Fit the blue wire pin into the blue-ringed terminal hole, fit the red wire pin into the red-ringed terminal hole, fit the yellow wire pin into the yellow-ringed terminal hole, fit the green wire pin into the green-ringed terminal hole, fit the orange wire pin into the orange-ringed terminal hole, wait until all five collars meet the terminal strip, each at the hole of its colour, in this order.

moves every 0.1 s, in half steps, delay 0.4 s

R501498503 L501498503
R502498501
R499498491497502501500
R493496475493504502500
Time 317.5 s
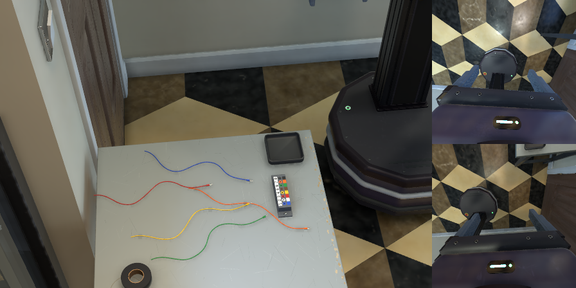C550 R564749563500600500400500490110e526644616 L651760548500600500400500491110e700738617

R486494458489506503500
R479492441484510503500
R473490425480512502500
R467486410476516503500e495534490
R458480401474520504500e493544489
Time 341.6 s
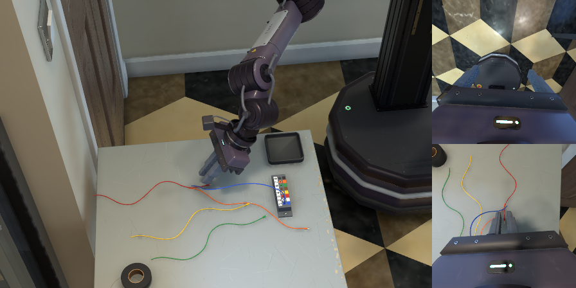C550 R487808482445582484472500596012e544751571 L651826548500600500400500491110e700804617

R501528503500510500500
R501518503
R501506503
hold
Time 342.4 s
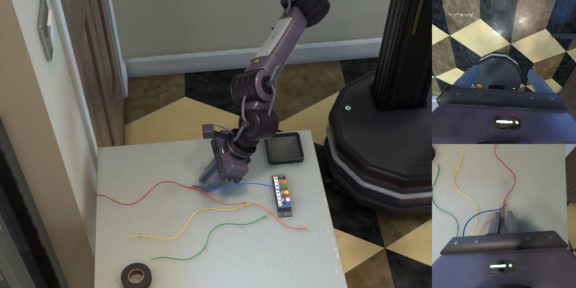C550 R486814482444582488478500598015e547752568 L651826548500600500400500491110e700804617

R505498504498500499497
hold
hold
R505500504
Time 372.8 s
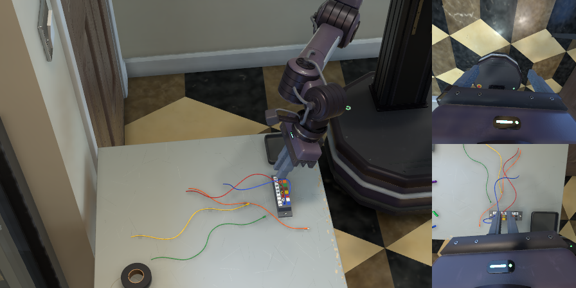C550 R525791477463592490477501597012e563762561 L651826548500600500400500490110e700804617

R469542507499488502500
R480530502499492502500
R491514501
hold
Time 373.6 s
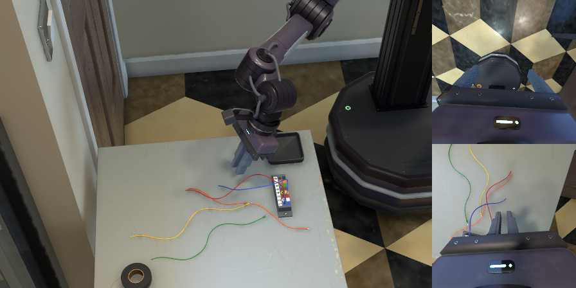C550 R505804485463591483459500591012e550764572 L651826548500600500400500490110e700804617

R522538505500504500500
R527534481500506500500
R528520456500506500500
R527508446500506500500
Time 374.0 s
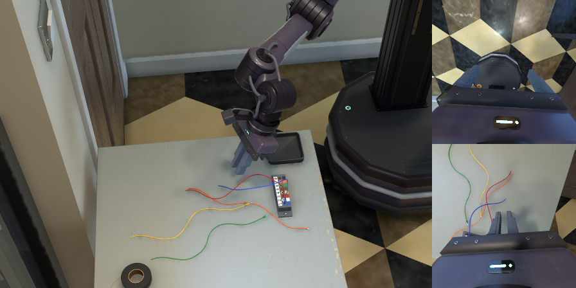C550 R505804485463591483459500591012e551765572 L651826548500600500400500491110e700804617

R525502445498506499500
R518496455497506501500
R512496468
R507496483
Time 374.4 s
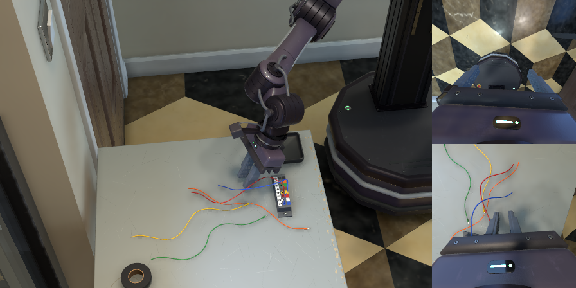C550 R511811479463592486463499593020e554763567 L651826548500600500400500490110e700804617

hold
hold
hold
hold
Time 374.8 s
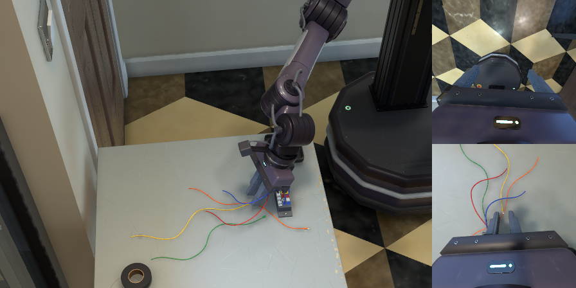C550 R514812470462591486466500594020e558758561 L651826548500600500400500491110e700804617

hold
hold
hold
R503506503
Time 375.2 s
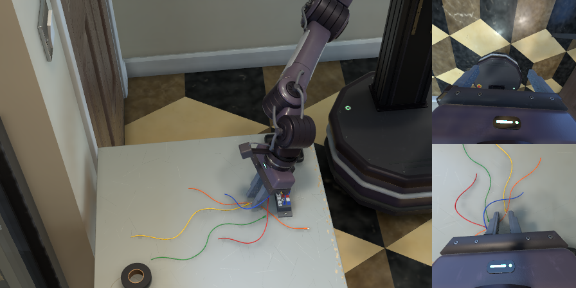C550 R514812469462591486466500594020e558758562 L651826548500600500400500491110e700804617

R503514505
R501510509
R500502515
R499498525
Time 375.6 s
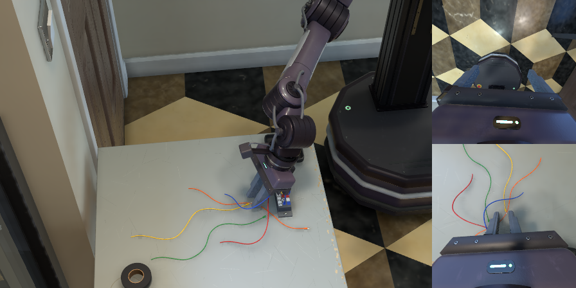C550 R514812469462591486466500594020e558758561 L651826548500600500400500490110e700804617

R496498532
R494498532
R494496527
R496486513
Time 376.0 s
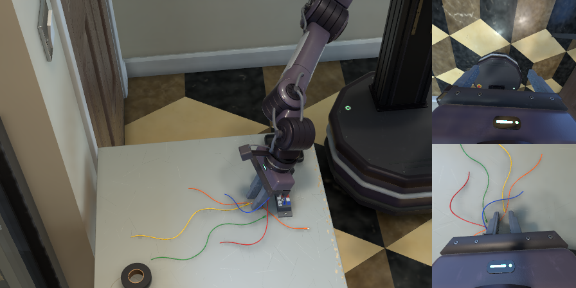C550 R514814471462591486466500594020e557761564 L651826548500600500400500490110e700804617

R495480496500498500500
R493482477500492500500
R489492467500490500500
R491496470500492500500
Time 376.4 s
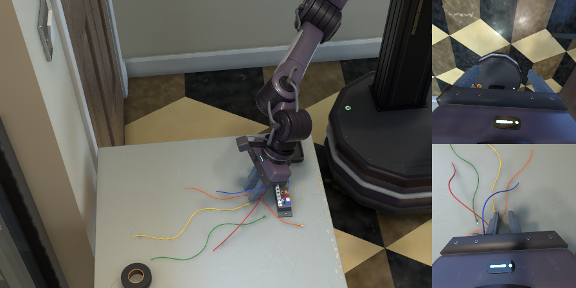C550 R512814477462591486466500594020e555764568 L651826548500600500400500491110e700804617

R494496479500492500500
R497494491
hold
hold
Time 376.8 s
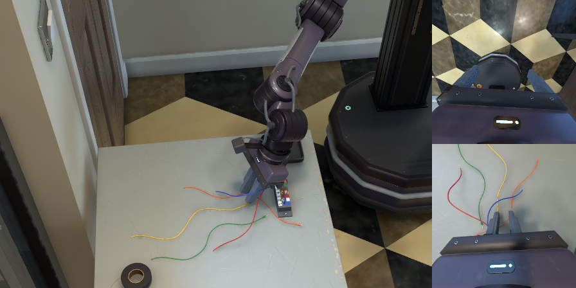C550 R510812471463591484461500592020e556756562 L651826548500600500400500490110e700804617

hold
hold
R503506503500502500494
R503512503
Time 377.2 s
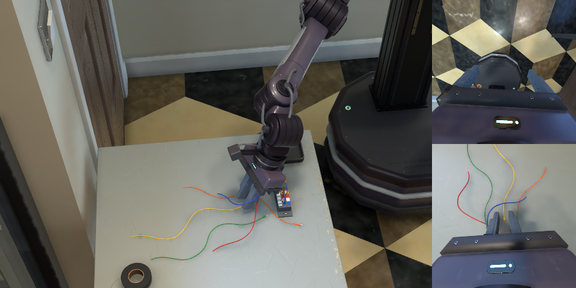C550 R509811468463591483459500591020e557754561 L651826548500600500400500491110e700804617

R505510504
R503506505
R503502505
hold
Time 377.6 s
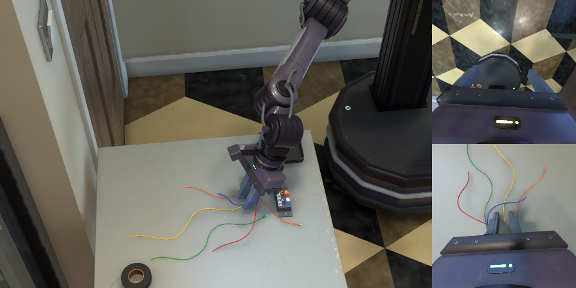C550 R509813468463592484459500591020e557754560 L651826548500600500400500491110e700804617

hold
hold
hold
R503498505500502500497
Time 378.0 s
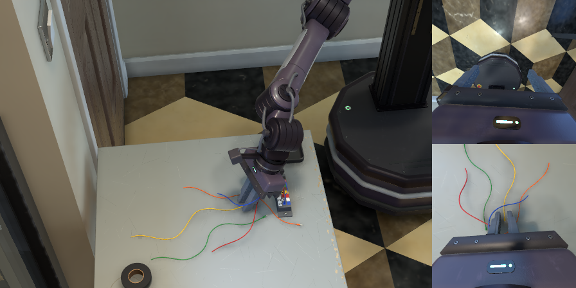C550 R509814468463591483459500591014e558755560 L651826548500600500400500491110e700804617

hold
hold
hold
hold
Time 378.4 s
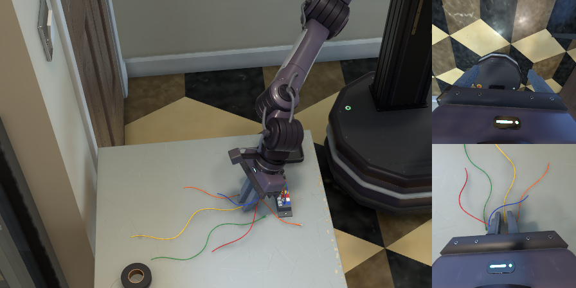C550 R509814468463591484459500591014e558755560 L651826548500600500400500491110e700804617

hold
hold
R503500505500498500497
hold
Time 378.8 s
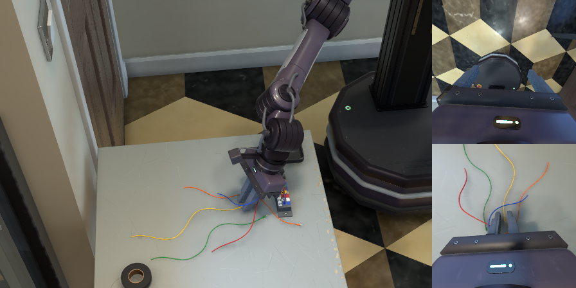C550 R509814468463591484460500592014e558754560 L651826548500600500400500490110e700804617

R503498505500500500497
hold
hold
hold
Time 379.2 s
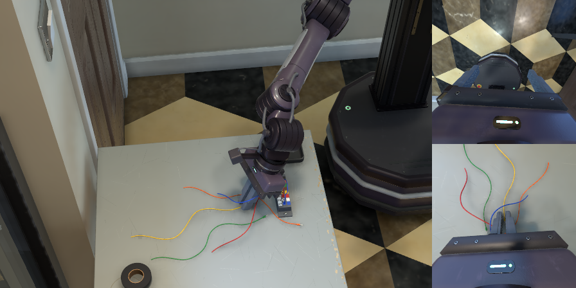C550 R509814468463591483459500591007e558755560 L651826548500600500400500491110e700804617

hold
R503482518497510510500
R504466533493520521500
R511462545492524525500
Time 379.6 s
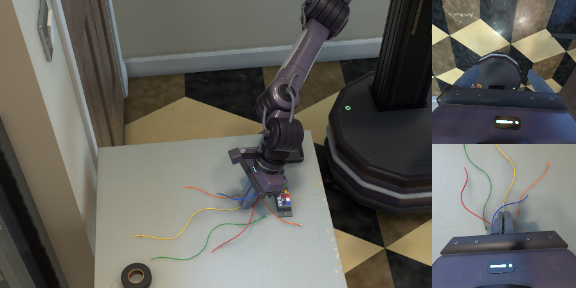C550 R509814468463591484460500591003e558755560 L651826548500600500400500490110e700804617

R520468550494526527500
R536480538494526527500
R549492524492526525500
R544506514495518517500
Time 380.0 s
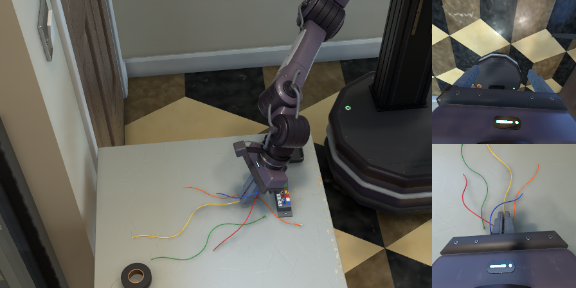C550 R509810473453587485469499595003e554763568 L651826548500600500400500491110e700804617

R531514508499510510500
R522510505
R515502505499502502500
R513498504
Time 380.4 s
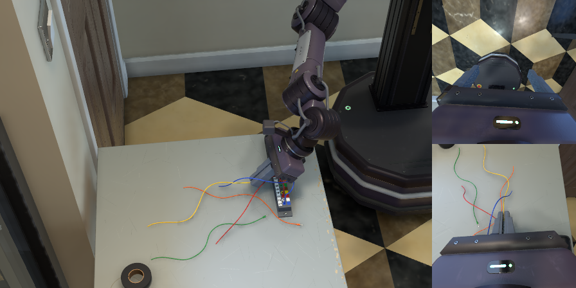C550 R517807479435575491487500599003e555770572 L651826548500600500400500490110e700804617

R511498504
R511494504
R513488504501500498500
R514490502502498486506
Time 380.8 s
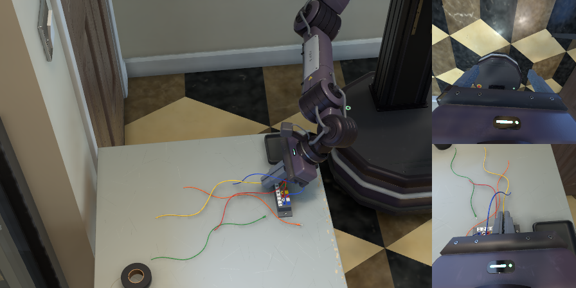C550 R521810480432573493491500600003e556771572 L651826548500600500400500491110e700804617

R510496501503498471500
R506500502503500463506e525494474
R504500501503500463500
R504500501503500463500
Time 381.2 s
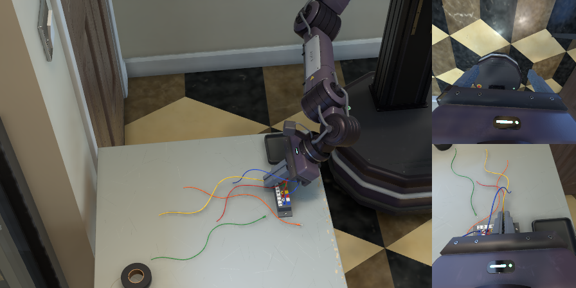C550 R523808480433574494491500600003e557772572 L651826548500600500400500491110e700804617

R505500504504500466500
R505498504504500466500
R506498502504500468500
R510494503500498479500
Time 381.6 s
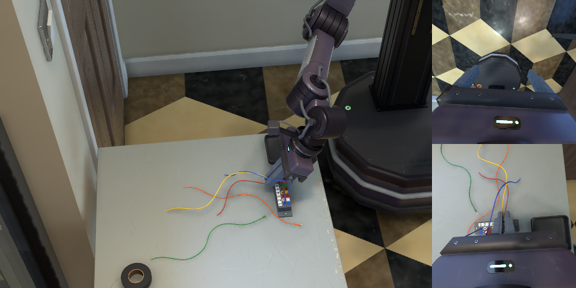C550 R523809480455589496491500600003e562771567 L651826548500600500400500490110e700804617

R511490505
R509490505500500500500
hold
hold
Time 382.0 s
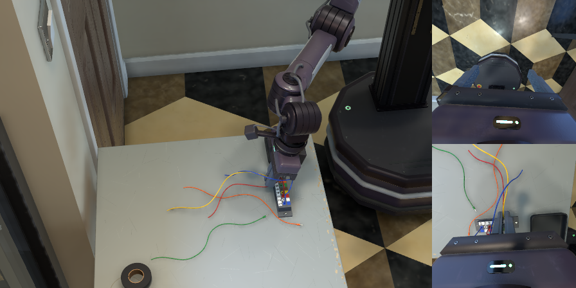C550 R524809480478598498491500600003e563766562 L651826548500600500400500491110e700804617

hold
hold
R499484502
R497472503500502500500
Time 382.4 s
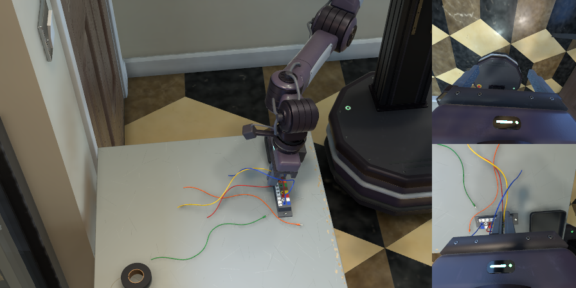C550 R525808480479598498490500600003e564767562 L651826548500600500400500490110e700804617

R498466506498516499500
R504466508497530501500
R508468507497536503500
R513472506497536503500
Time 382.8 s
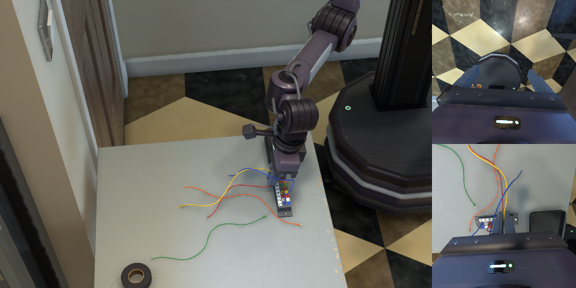C550 R524806480479598498490500600003e564765562 L651826548500600500400500490110e700804617

R521480507497536501500
R527488506497536501500
R530498505497536503500
R528506505497536503500
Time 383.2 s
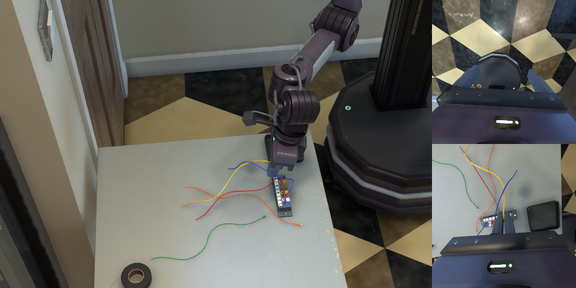C550 R525800481478598501513502599003e566766561 L651826548500600500400500491110e700804617

R521516500497536501500
R512522495497536501500
R502520486496530501500
R494518479496522501500
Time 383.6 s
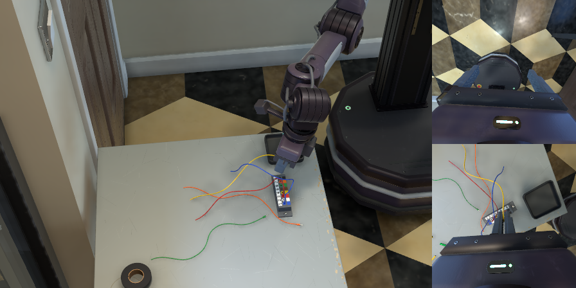C550 R530798482478597505540505592003e569768561 L651826548500600500400500491110e700804617

R490514478
R488510484
R492502491
hold
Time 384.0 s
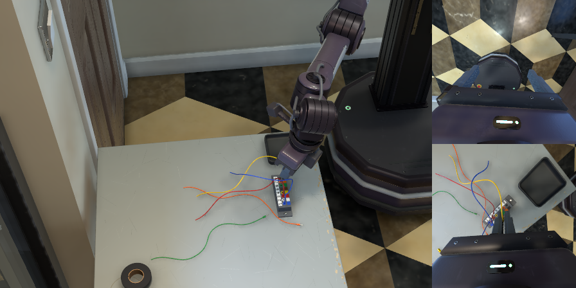C550 R532803479479597508561506579003e568764559 L651826548500600500400500491110e700804617

hold
hold
R503498503500502500500
hold
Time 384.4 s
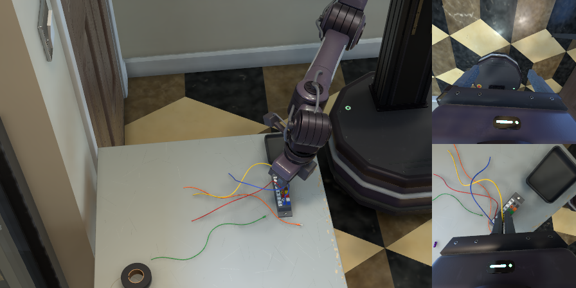C550 R530805475479597508563507577003e567760557 L651826548500600500400500491110e700804617

hold
hold
R501498504500500500504
R501500504
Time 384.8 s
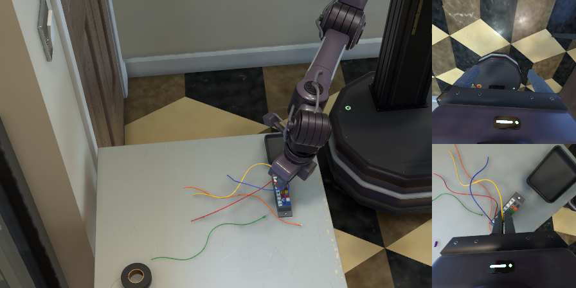C550 R530805475479597509564507577003e567759557 L651826548500600500400500490110e700804617

R501504503
R503506503
R503506503
R501506503
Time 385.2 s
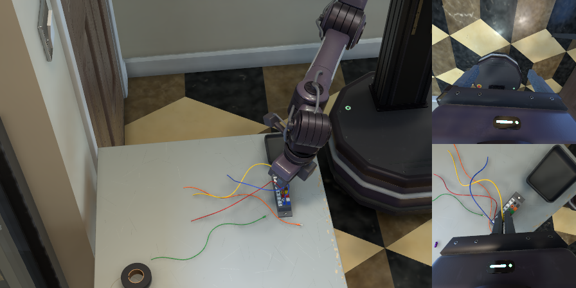C550 R530806475479597509564507577003e567759557 L651826548500600500400500491110e700804617

R501506503
R501506503
R501508503
hold
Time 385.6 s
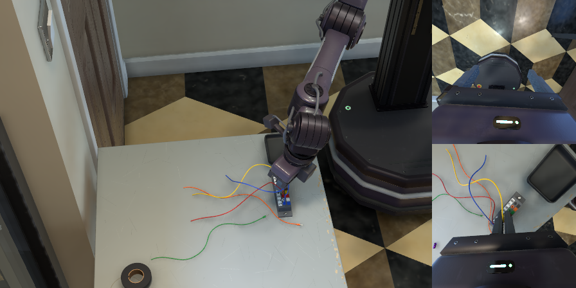C550 R530807475479597509564507577003e568759557 L651826548500600500400500491110e700804617

hold
hold
hold
R501506503
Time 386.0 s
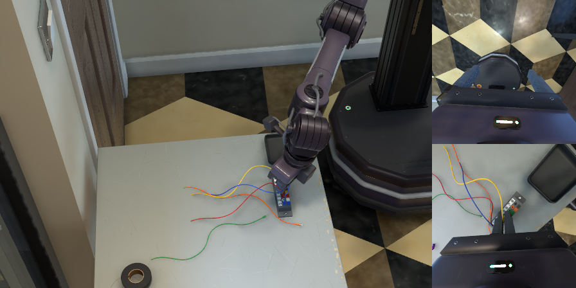C550 R530808475479597509564507577003e568759556 L651826548500600500400500491110e700804617

R501510503
hold
hold
R501502503
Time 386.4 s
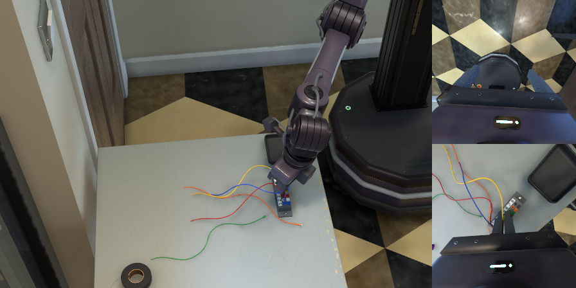C550 R530809475479597509564507577003e568759556 L651826548500600500400500491110e700804617

R501498503
R501496503
hold
hold
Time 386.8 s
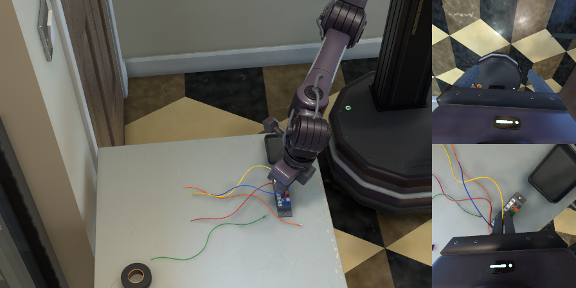C550 R530809475479597509564507577003e568759556 L651826548500600500400500491110e700804617

R503496503499498502514
R503496503499498502509
hold
hold
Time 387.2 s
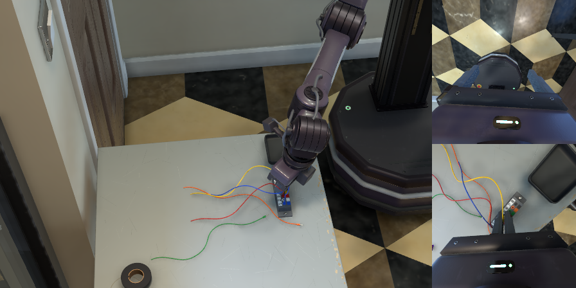C550 R529809475479597509564506577003e568759556 L651826548500600500400500490110e700804617

hold
hold
R501498504
hold
